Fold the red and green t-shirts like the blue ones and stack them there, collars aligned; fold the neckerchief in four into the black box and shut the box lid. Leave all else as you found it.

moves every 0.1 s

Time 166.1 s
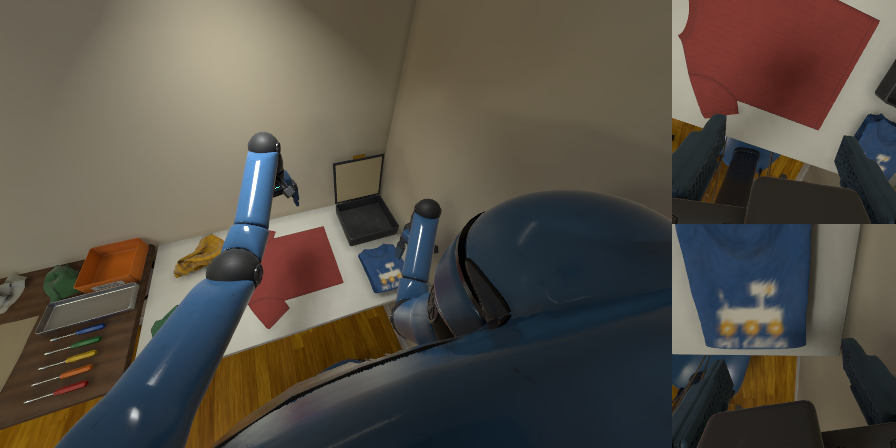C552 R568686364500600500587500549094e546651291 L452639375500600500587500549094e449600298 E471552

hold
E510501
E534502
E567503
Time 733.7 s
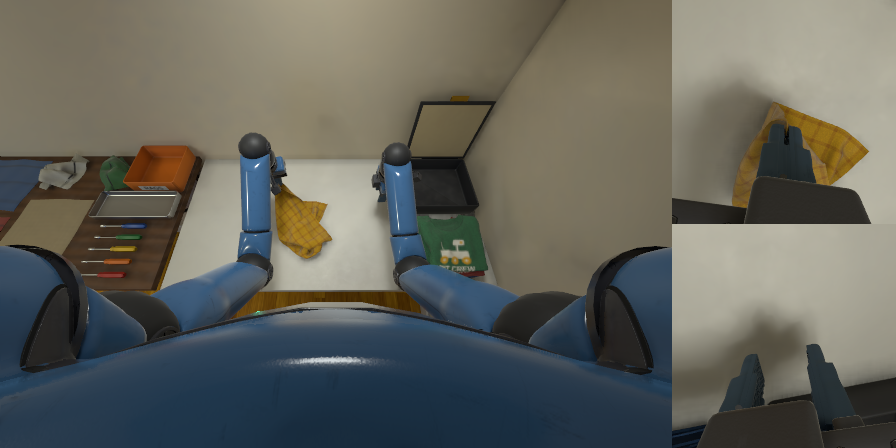C563 R539673369500599514491486599038e548641286 L446662375501596528598493519002e445640287 E500563

R490501500 L491500500500512504500
R488501500499501500500 L490500500500512504500
R488501500498501500500 L491500500500512503500
R487501501498502500500 L491500501500512503500
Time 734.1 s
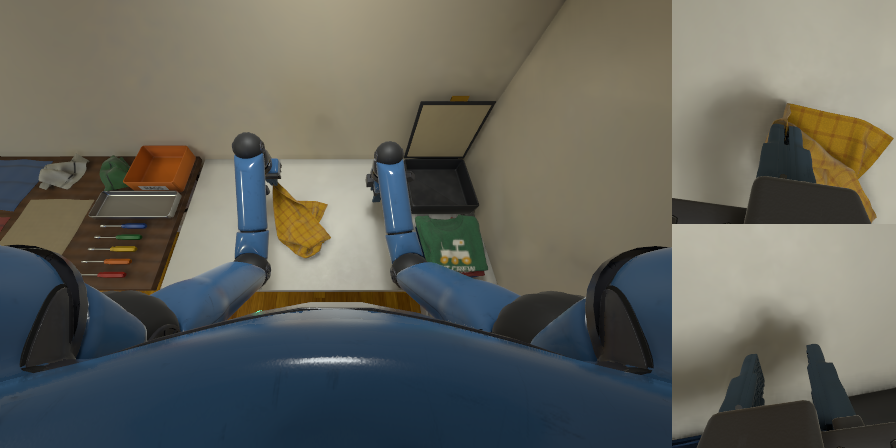C563 R534673369500599511493489599038e546640287 L442662375501596527600499498002e443640287 E500563

R485501501 L490501501501512504500
R485502500499501501500 L490501501501512504500
R485502500498501501500 L491501500500512503500
R484501500498501500500 L491501500500512503500
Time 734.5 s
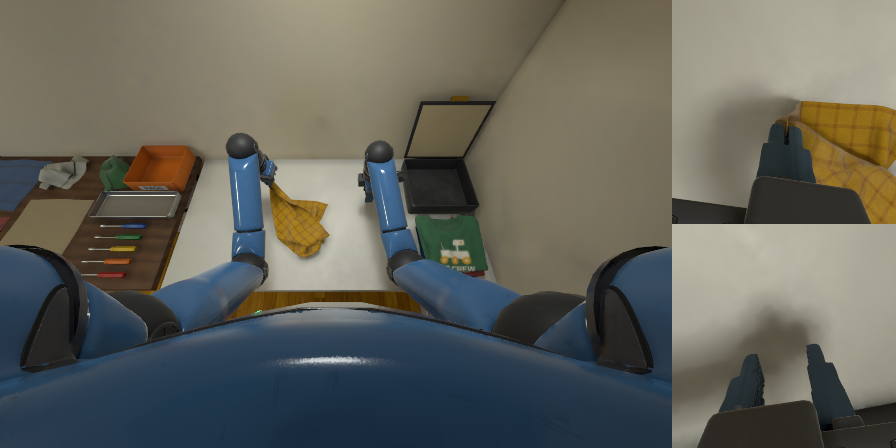C563 R527674369500600509495491600038e543639289 L437662376501596527598505479002e442640287 E500563

R483501501498502500500 L491502501500511504500
R482502501 L491502501500511504500
R482502500498501500500 L490501501500512503500
R483502500498501500500 L491502500500512503500
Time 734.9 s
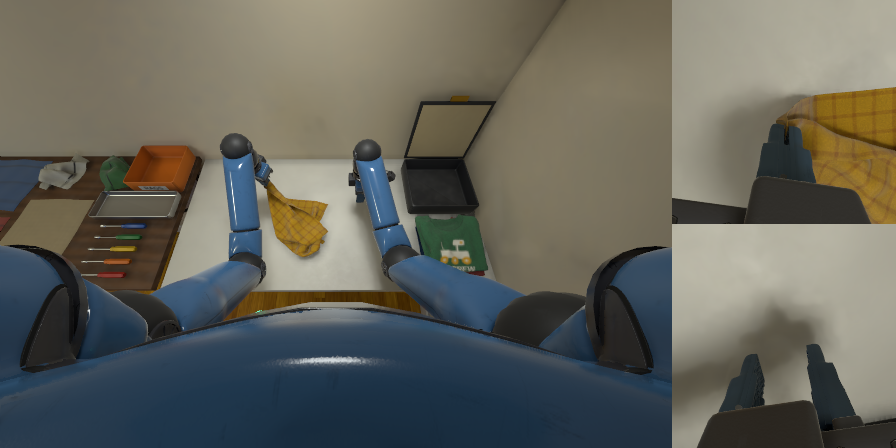C563 R519675370500600506497494600038e540637291 L433663376501596527592510462002e440640288 E500563

R484502500498501501500 L491502500500511503500
R483502500498501501500 L491502500500511503500
R483502501498501500500 L491502500501511504500
R485502500498501500500 L492502500501511504500
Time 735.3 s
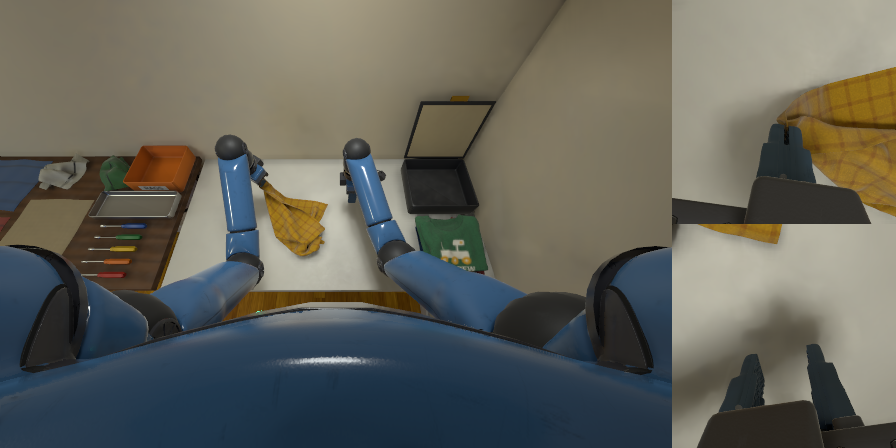C563 R512677370500600503499497600038e537635294 L429665376501596528583515447002e439640287 E500563

R486502499 L492502500500511503500
R487502500499500500500 L492502500500511503500
R487502500498500500500 L492502500500511503500
R487502500498501500500 L492503500500510503500
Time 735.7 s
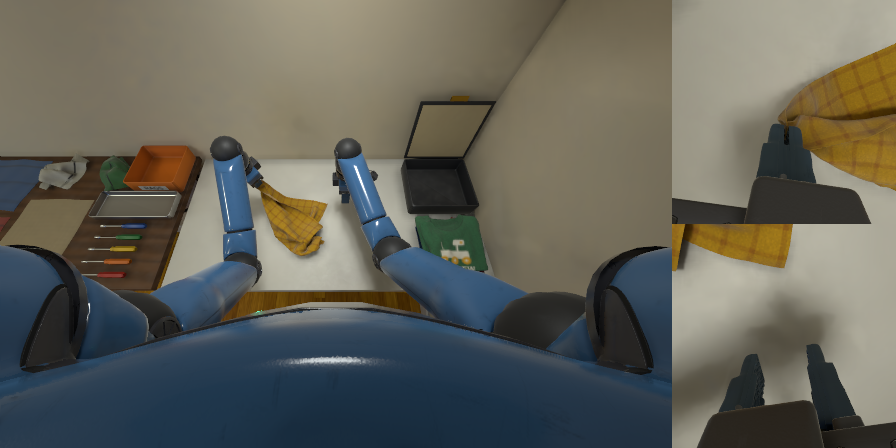C563 R506678370500600500500500600038e534633296 L426666376501596527573518434002e438640287 E500563

R487503500498500500500 L492504500500510503500
R487503500498500501500 L493504500499510503500
R488503500498500501500 L493504500499510503500
R488503500 L492505500499510503500
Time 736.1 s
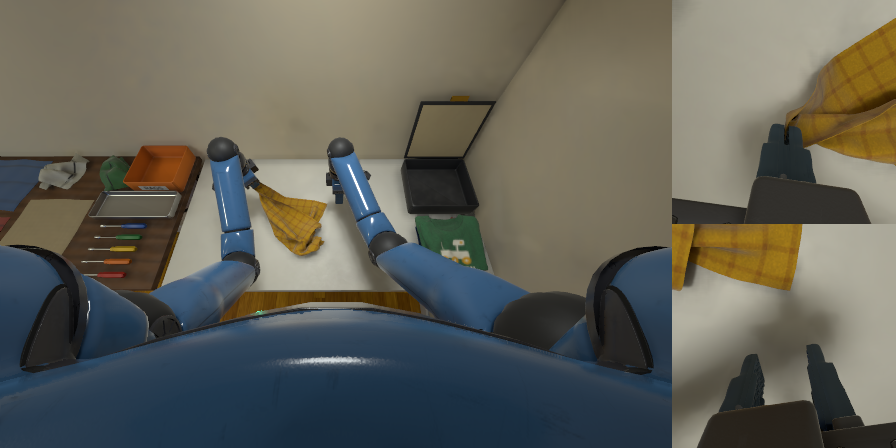C563 R500679370500600497500503600038e531631298 L422668376501597526560520423002e436640288 E500563

R487504499498500500500 L492506500500509503500
R487504499 L492506500500509502500
R486503500498500500500 L491507499499510502500
R482506500497500500500 L489509499499512503500
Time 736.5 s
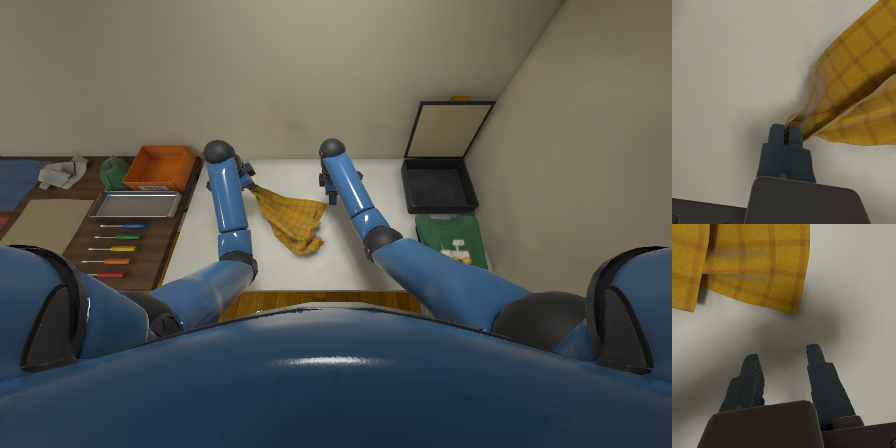C563 R494681370500600494500506600038e528628300 L418671376501597525547521414002e435640288 E500563

R479507500496500500500 L487511500498515504500
R479507500497500500500 L487512500498515504500
R482506500498500500500 L489511500499514504500
R487505500498500500500 L492508500499513503500
